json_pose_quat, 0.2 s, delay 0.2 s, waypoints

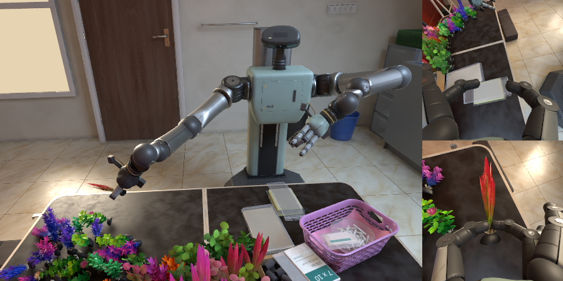R 595 -719 64, -28 -57 -77, -94 32 10, 1, tips 0 -14 128, 23 91 137, 0 5 130, -23 91 139. L 569 -84 212, 4 -79 -62, -95 17 -28, 42, tips 0 31 129, 23 -102 129, 0 -29 130, -23 -102 129. Camera 1494 -405 673, -91 3 -42, 5 100 -3
{"right": {"position": [0.595, -0.719, 0.064], "rotation": [0.300, 0.561, -0.756, 0.154], "gripper": 0.001, "thumb": [0.000, -0.014, 0.128], "index": [0.023, 0.091, 0.137], "middle": [0.000, 0.005, 0.130], "ring": [-0.023, 0.091, 0.139]}, "left": {"position": [0.569, -0.084, 0.212], "rotation": [0.239, 0.531, -0.726, 0.366], "gripper": 0.042, "thumb": [0.000, 0.031, 0.129], "index": [0.023, -0.102, 0.129], "middle": [0.000, -0.029, 0.130], "ring": [-0.023, -0.102, 0.129]}}

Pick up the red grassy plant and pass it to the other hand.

{"right": {"position": [0.588, -0.688, 0.112], "rotation": [0.316, 0.635, -0.671, 0.217], "gripper": 0.000, "thumb": [0.000, -0.012, 0.127], "index": [0.023, 0.089, 0.139], "middle": [0.000, 0.002, 0.129], "ring": [-0.023, 0.095, 0.135]}, "left": {"position": [0.568, -0.084, 0.212], "rotation": [0.243, 0.532, -0.723, 0.367], "gripper": 0.043, "thumb": [0.000, 0.032, 0.129]}}
